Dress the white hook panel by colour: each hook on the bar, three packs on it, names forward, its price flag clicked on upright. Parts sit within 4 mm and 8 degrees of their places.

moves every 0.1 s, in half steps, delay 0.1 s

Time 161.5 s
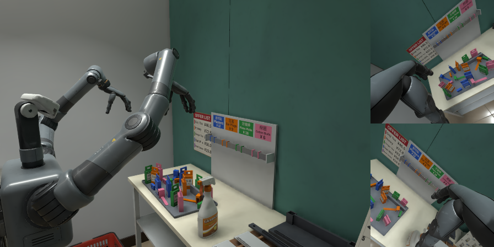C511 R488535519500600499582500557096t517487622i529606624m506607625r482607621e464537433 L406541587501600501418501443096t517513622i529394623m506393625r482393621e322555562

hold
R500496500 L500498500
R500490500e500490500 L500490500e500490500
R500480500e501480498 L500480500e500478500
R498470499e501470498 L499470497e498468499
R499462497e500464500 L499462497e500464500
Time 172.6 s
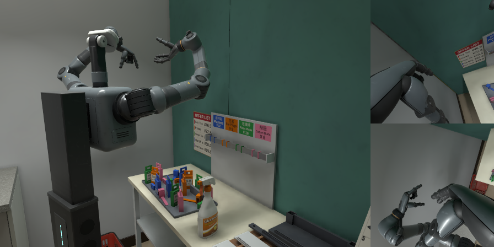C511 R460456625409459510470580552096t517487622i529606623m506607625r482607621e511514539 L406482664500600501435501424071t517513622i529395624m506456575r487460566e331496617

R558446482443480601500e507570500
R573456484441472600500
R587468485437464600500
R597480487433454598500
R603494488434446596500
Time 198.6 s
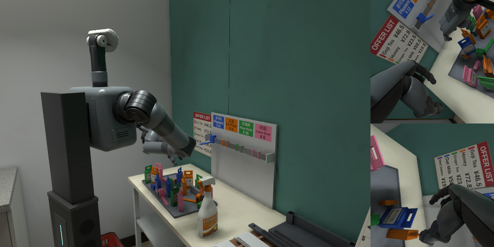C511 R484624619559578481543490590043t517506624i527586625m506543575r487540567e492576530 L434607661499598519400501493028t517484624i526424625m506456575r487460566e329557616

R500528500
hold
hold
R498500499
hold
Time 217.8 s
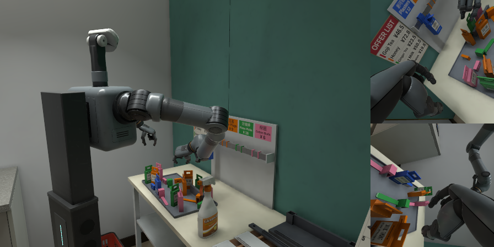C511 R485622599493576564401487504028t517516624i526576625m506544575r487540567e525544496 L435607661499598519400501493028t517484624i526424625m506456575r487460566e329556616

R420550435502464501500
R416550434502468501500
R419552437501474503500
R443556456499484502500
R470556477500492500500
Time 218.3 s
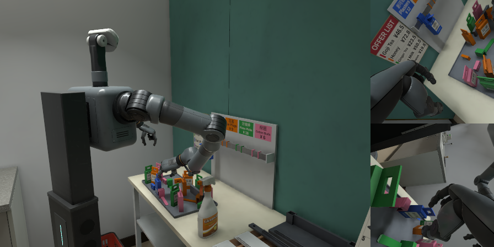C511 R463636581473575561404486475028t517516624i526577625m506544575r487540567e523552495 L435607661499598519400501493028t517484624i526424625m506456575r487460566e329556616

R489536491500496500500
hold
R502500501
hold
hold
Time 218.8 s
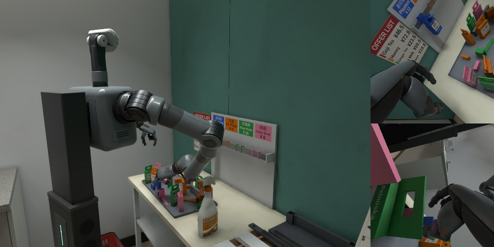C511 R461642580472575560405486473028t517516624i526577625m506544575r487540567e521555496 L435607661499598519400501493028t517484624i526424625m506456575r487460566e329556616

hold
R500508500
R500516500
R500528500
R502536501t500504500i500498500
R500532500t500509500i499492500
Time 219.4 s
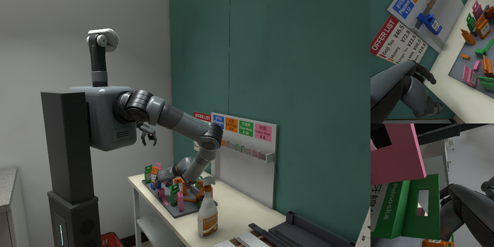C511 R461648580472575560405486473027t517516624i526576625m506544575r487540567e519559497 L435607661499598519400501493028t517484624i526424625m506456575r487460566e329556616

R500522500t500513500i499489500
Rt500511500i499489500
Rt500501500i500499500
Rt502504498i500495498m500500498r500500498
Rt502510497i499490497m500500497r500500497
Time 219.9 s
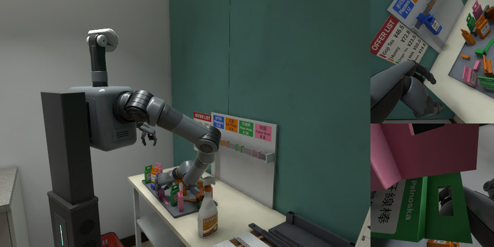C511 R461650580472575560405486473015t517525623i525568625m506544574r487540566e518561497 L435607661499598519400501493028t517484624i526424625m506456575r487460566e329556616

R500502500t502512497i499489497m500500497r500500497
Rt501513497i499488497m500500497r500500497
R500498500m500500497r500500497
R500486500m500500497r500500497
R500470500t503512498i499488497m500500497r500500497
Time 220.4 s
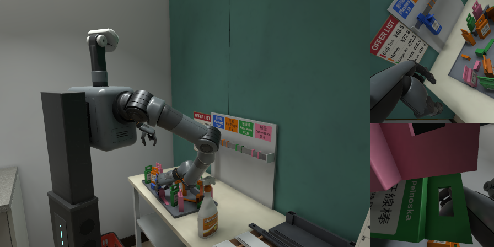C511 R461649580472575560405486473014t515526623i525568625m506544570r487541561e519560497 L435607661499598519400501493028t517484624i526424625m506456575r487460566e329556616

R500444500
R500420500m500500497r500501497
R503408499
R508406498499502502500t503512497m500500497
R520410494499508502500r500501499e520432470
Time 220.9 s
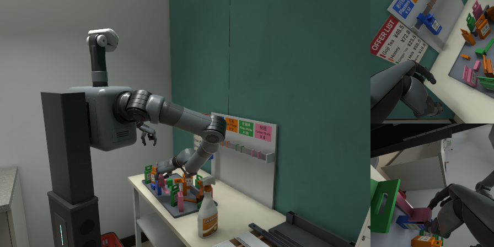C511 R462629580473575560404486474014t516526623i525568625m506544565r487541557e525547493 L435607661499598519400501493028t517484624i526424625m506456575r487460566e329556616

R537418490500514500500
R556428485500520500500m500501499r500501499
R573438481500526500500
R588448474499534502500
R602452471499538502500
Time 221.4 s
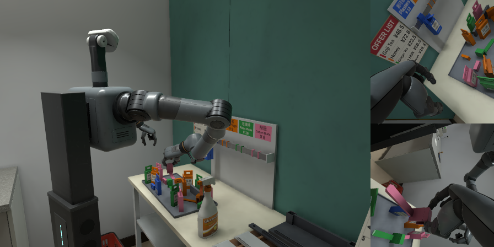C511 R479610576486575564401486496014t516526623i525568625m506545564r486543556e526531476 L435607661499598519400501493028t517484624i526424625m506456575r487460566e329557616

R608456470500540500500
R609458471500542500500
R611458472500542500500
R611456472500542500500
R611456472500542500500
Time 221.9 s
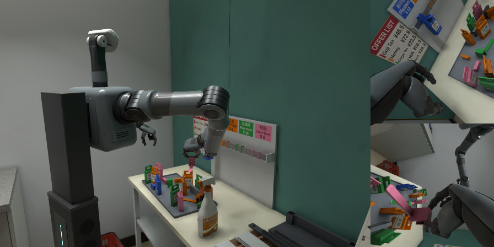C511 R512597567514576564408485537014t516526623i525568625m506545564r486543556e518518458 L435607661499598519400501493028t517484624i526424625m506456575r487460566e329557616

R611458472498542499500
R611458472498542499500
R611458472500542500500
R611456472500542500500
R610456473498542499500
